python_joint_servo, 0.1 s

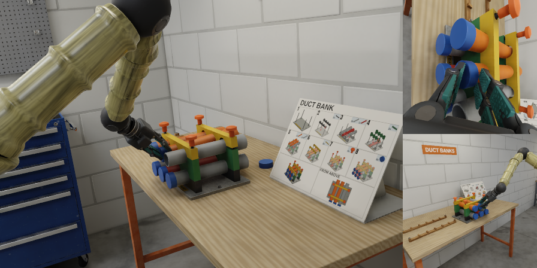R joints 136 35 33 121 52 53 56, 788 -215 150, 73 -14 -67, 43 -67 61, 29. Torso joints 566. Base. Camera -252 -975 526, 84 48 -25, 47 -88 -10
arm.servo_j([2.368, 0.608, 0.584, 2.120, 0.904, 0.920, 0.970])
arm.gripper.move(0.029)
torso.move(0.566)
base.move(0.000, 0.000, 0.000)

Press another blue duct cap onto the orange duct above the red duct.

arm.servo_j([2.340, 0.595, 0.584, 2.108, 0.864, 0.945, 1.007])
arm.gripper.move(0.023)
